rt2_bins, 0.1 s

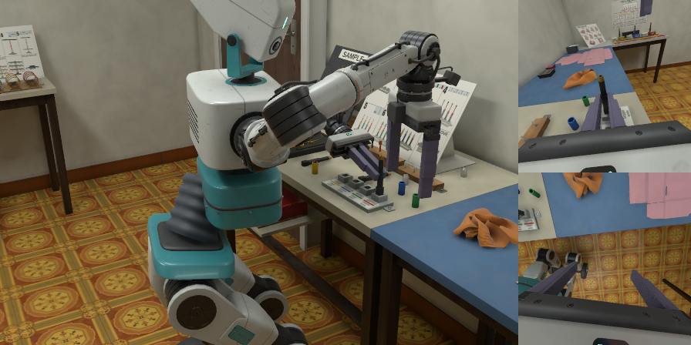R 306 -404 243, 0 0 -100, 0 -100 0, 128. L 423 -31 85, 25 -90 -36, -96 -27 0, 15. Base. Camera -241 -1393 718, 22 90 -39, 97 -24 -2

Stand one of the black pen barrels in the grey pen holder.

0 128 128 128 128 128 128 0 128 128 126 128 128 126 254 128 128 128
